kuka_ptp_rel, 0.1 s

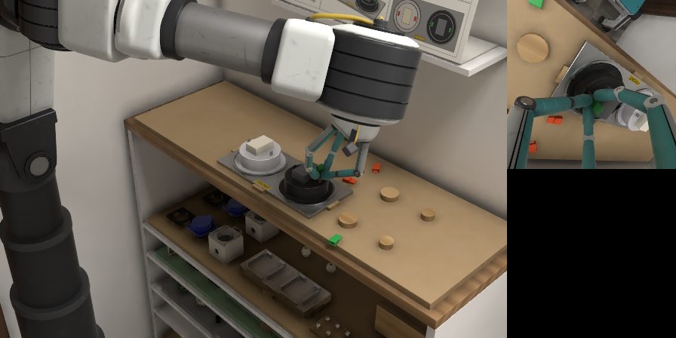R joints 80 69 -104 114 99 -53 -56, 470 -244 939, -1 45 -89, -7 89 45, 6, tips 0 -6 197, 12 3 199, -11 1 198. Torso joints 496. Base. Camera -375 -1000 1688, 56 63 -55, 74 -67 -2

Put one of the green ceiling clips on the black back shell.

PTP_REL {A1 -0.43, A2 -0.18, A3 -0.03, A4 -0.40, A5 0.12, A6 0.41, A7 -0.64}
GRIP(0.0)
